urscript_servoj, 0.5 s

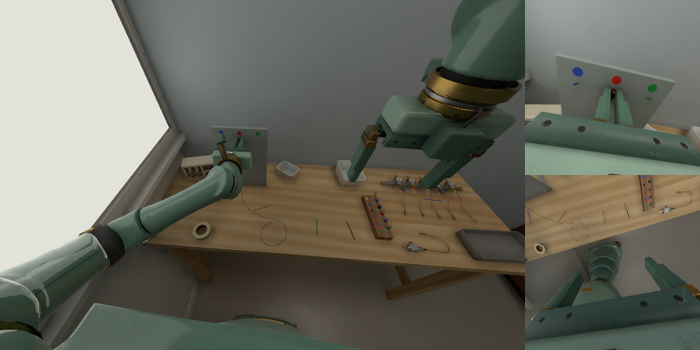R joints 119 47 -86 123 -106 122 -143, 345 -175 408, 0 0 -100, 0 -100 0, 110. L joints 38 29 -54 108 130 75 50, 599 152 256, 99 5 -14, 5 -100 0, 9. Torso joints 386. Camera 128 10 622, 67 9 -74, 13 -99 0
servoj([2.0715, 0.8129, -1.5064, 2.1516, -1.8547, 2.1208, -2.4909]) # right
rq_move(0) # right
servoj([0.6717, 0.5026, -0.9383, 1.8879, 2.2634, 1.3098, 0.8679]) # left
rq_move(234) # left
set_torso([0.386])

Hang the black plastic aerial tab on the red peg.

servoj([0.6725, 0.5023, -0.9379, 1.8888, 2.2648, 1.3112, 0.8661]) # left
rq_move(183) # left
